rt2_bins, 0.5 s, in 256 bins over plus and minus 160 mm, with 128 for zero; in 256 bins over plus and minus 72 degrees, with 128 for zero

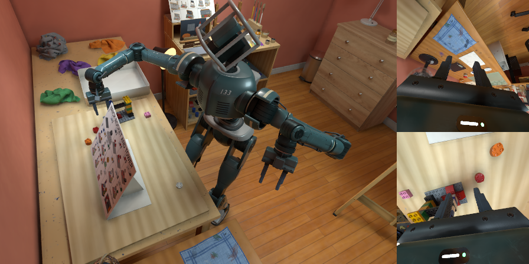R 407 -484 137, 2 5 -100, 94 -33 0, 50. L 305 413 283, 46 11 -88, -25 97 0, 50. Base. Camera 899 509 1037, -57 -42 -71, -65 76 7

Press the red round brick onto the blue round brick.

0 170 114 81 124 129 131 139 128 128 128 128 128 128 139 128 128 128
